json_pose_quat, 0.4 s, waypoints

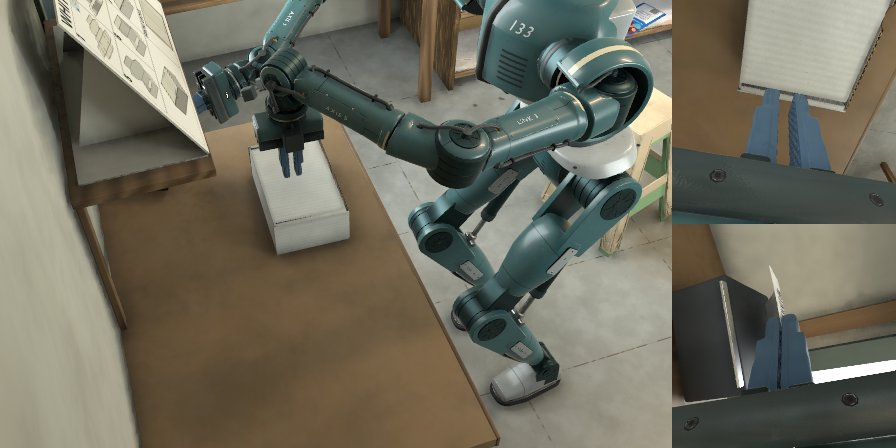R 725 -165 131, 95 29 -15, 17 -6 98, 0. L 563 94 172, 1 0 -100, -100 6 -1, 10. Base. Camera 808 1133 1184, -20 -65 -74, -95 32 -3
{"right": {"position": [0.725, -0.165, 0.131], "rotation": [0.360, 0.481, 0.585, 0.544], "gripper": 0.000}, "left": {"position": [0.563, 0.094, 0.172], "rotation": [0.002, -0.685, 0.729, -0.002], "gripper": 0.010}, "base": [0.000, 0.000, 0.000]}

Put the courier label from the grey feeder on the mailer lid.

{"right": {"position": [0.725, -0.165, 0.136]}}
